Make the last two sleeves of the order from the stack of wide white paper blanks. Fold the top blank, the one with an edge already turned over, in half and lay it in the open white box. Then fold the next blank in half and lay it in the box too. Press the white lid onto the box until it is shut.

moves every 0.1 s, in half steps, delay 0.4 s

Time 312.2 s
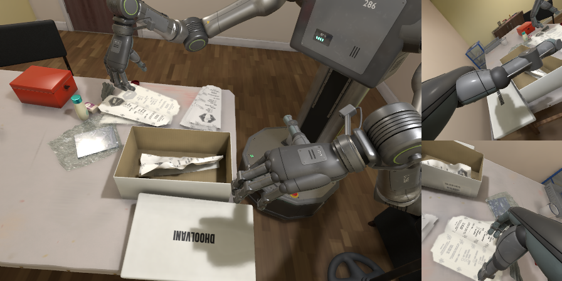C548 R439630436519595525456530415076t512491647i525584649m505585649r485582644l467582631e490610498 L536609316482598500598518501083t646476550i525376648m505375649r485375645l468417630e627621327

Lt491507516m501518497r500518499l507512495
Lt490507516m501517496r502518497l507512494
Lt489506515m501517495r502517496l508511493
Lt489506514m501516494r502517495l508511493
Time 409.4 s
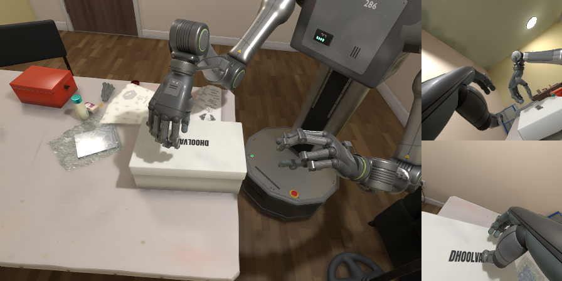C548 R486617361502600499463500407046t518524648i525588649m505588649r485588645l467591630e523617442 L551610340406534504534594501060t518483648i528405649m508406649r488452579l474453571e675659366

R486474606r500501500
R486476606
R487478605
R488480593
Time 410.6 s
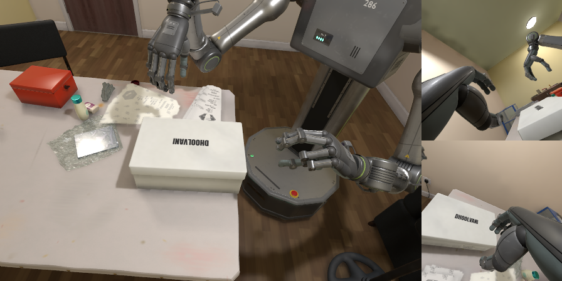C548 R480601400502600499463500407070t517511648i525599649m505599649r485600645l467603630e502616469 L551610341406534504534594501060t518483648i528405649m508406649r488452579l474453571e675659366

hold
hold
R503498502
hold
hold
R502498501
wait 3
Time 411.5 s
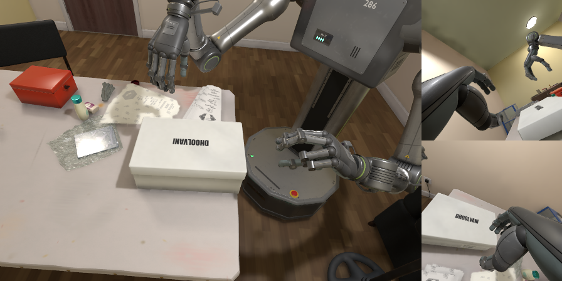C548 R481601400502600499463500407070t517511648i525599649m505599649r485600645l467603630e502616469 L551610340406534504534594501060t518483648i528405649m508406649r488452579l474453571e675659366

hold
hold
hold
hold
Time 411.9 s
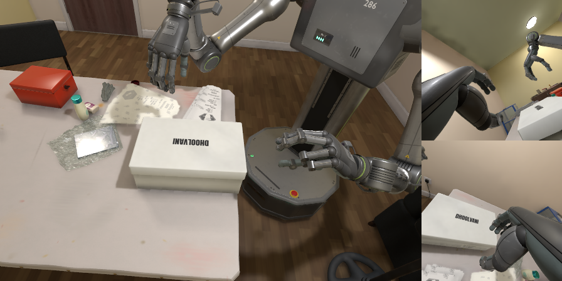C548 R481601400502600499463500407070t517511648i525599649m505599649r485600645l467603630e502616469 L551610340406534504534594501060t518483648i528405649m508406649r488452579l474453571e675659366

hold
hold
hold
hold
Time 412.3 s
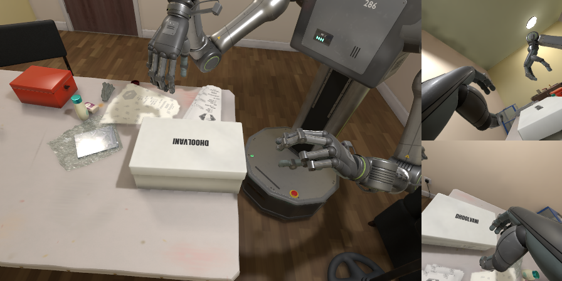C548 R481601400502600499463500407070t517511648i525599649m505599649r485600645l467603630e502616469 L551610340406534504534594501060t518483648i528405649m508406649r488452579l474453571e675659366

done
